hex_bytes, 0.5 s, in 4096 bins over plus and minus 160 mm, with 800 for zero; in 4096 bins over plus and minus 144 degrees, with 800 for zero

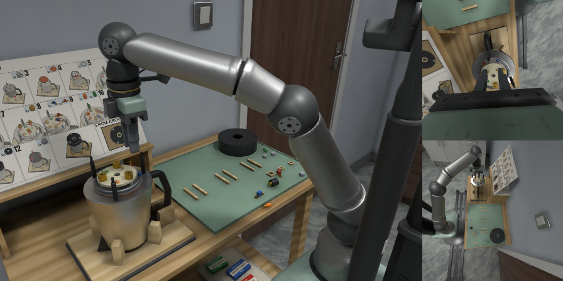R -181 340 656, 0 100 0, 54 0 -84, 23. Base. Camera 620, 0 45 89, 100 0 0

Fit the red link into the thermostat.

CAB2B48057FD7FC6E7C9F800800800
